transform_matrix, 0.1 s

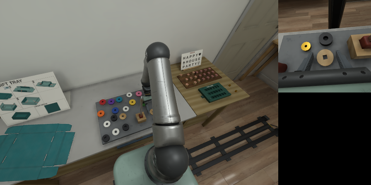R 378 -116 45, -70 -2 -72, -2 100 0, 63. Base. Head -19 52. Camera 3 125 817, 58 -20 -79, -33 -94 0
matrix: -0.718 -0.022 -0.696 0.378 -0.015 1.000 -0.016 -0.116 0.696 -0.001 -0.718 0.045; gripper: 0.063
base: 0.000 0.000 0.000
head: -0.336 0.909

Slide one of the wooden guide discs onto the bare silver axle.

matrix: -0.718 -0.021 -0.695 0.377 -0.014 1.000 -0.016 -0.116 0.696 -0.001 -0.719 0.040
head: -0.339 0.908
